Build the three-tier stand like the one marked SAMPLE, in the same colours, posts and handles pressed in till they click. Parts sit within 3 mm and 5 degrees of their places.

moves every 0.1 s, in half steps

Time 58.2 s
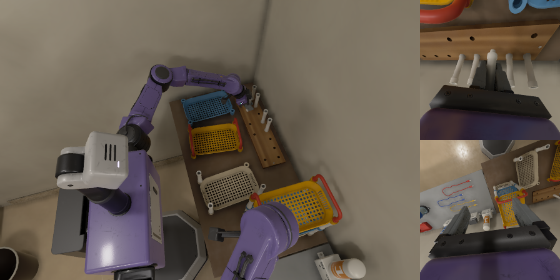C561 R517663267500600500485500599094e476643203 L544775448550587500500499600021e438697429

L367498467498564502500
L367496467498564502500
L365496467498564500500
L364498469500564500500
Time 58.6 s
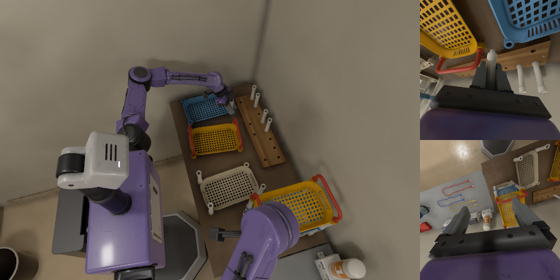C561 R518664267500600500485500599094e476643203 L518775442545587479542500591021e416701430

L362498469500564500500
L362498471498564500500
L362498469498564502500
L362498471498564502500
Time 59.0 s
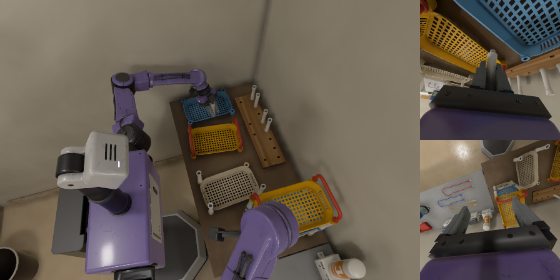C561 R518663268500600500485500599094e476643203 L496774437537587466569499572021e399705426

L364498471500564502500
L368498475498562502500
L387498479498554502500
L410498484498542502500
